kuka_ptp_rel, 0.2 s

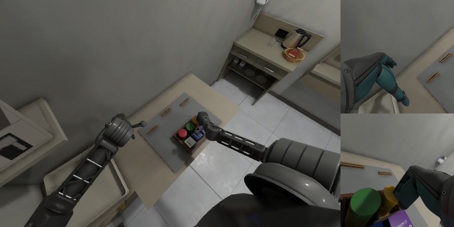R joints -38 32 1 110 -33 -44 89, 352 -460 120, 28 -13 -95, 71 -64 30, 0, tips 21 44 80, 18 44 123, 6 43 74, -10 40 66. L joints 62 18 -77 102 30 -85 68, 518 -52 357, 0 0 -100, -98 18 0, 96, tips 15 12 123, 21 -106 124, 4 -106 125, -13 -107 122. Torso joints 562. Base. Camera 207 -45 928, 34 -33 -88, -69 -72 0

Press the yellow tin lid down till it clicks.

R: PTP_REL {A1 -0.18, A2 0.14, A3 0.11, A4 0.40, A5 0.26, A6 -0.22, A7 -0.17}
